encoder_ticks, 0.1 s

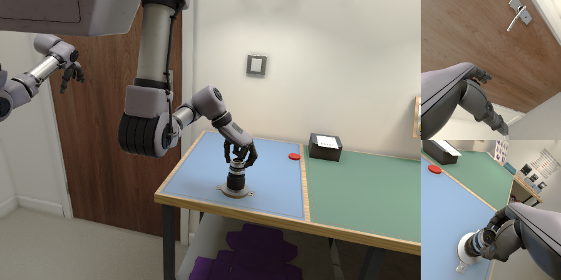R joints -25 -1 112 -37 -87 91, 251 -372 114, 1 1 -100, 1 -100 -1, 44, tips 15 16 125, 23 75 125, 5 75 125, -12 42 56, -28 40 50. L joints -13 8 128 -11 -68 2, 419 354 252, 17 30 -94, -98 -2 -18, 96, tips 15 12 123, 26 -105 124, 5 -106 125, -16 -106 122, -40 -102 103. Torso joints 699. Base. Camera -575 -470 544, 89 21 -40, 25 -97 5
1767,2039,3326,1624,1058,3086,44,15,16,125,23,75,125,5,75,125,-12,42,56,-28,40,50,1899,2139,3499,1918,1276,2067,96,15,12,123,26,-105,124,5,-106,125,-16,-106,122,-40,-102,103,699,0,0,2048

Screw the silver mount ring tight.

1859,2040,3263,1645,859,3296,29,16,28,123,22,69,125,5,68,123,-12,42,56,-27,40,51,1899,2140,3499,1919,1275,2067,96,15,12,123,26,-105,124,5,-106,125,-16,-106,122,-40,-102,103,699,0,0,2048
